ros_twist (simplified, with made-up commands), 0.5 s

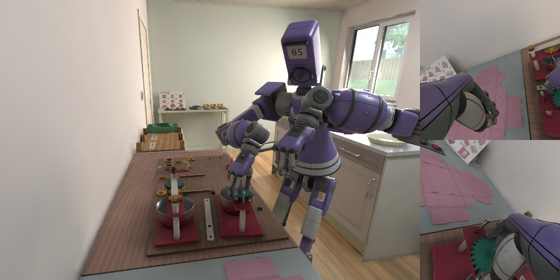R 530 55 142, 1 -3 -100, 99 12 0, 63, tips 15 10 124, 25 88 126, 5 87 125, -10 43 56. L 531 221 274, 0 0 -100, -100 0 0, 0, tips 14 -41 124, 24 -50 125, 6 -50 125, -10 -41 61. Base. Camera 1086 544 542, -62 -73 -28, -76 65 0

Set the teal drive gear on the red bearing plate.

right_twist: {linear: {x: -0.002, y: -0.001, z: -0.011}, angular: {x: 0.00, y: 0.00, z: -0.02}}
right_gripper: {position: 0.049}
right_thumb: {thumb_x: 0.000, thumb_y: 0.000, thumb_z: 0.000}
right_index: {index_x: -0.002, index_y: 0.000, index_z: 0.000}
right_middle: {middle_x: 0.004, middle_y: 0.002, middle_z: 0.000}
right_ring: {ring_x: 0.000, ring_y: 0.000, ring_z: 0.000}
left_twist: {linear: {x: 0.000, y: 0.000, z: 0.000}, angular: {x: 0.00, y: 0.00, z: 0.00}}
left_gripper: {position: 0.000}
left_thumb: {thumb_x: 0.000, thumb_y: 0.000, thumb_z: 0.000}
left_index: {index_x: 0.000, index_y: 0.000, index_z: 0.000}
left_middle: {middle_x: 0.000, middle_y: 0.000, middle_z: 0.000}
left_ring: {ring_x: 0.000, ring_y: 0.000, ring_z: 0.000}
cmd_vel: {linear: {x: 0.000, y: 0.000}, angular: {z: 0.000}}
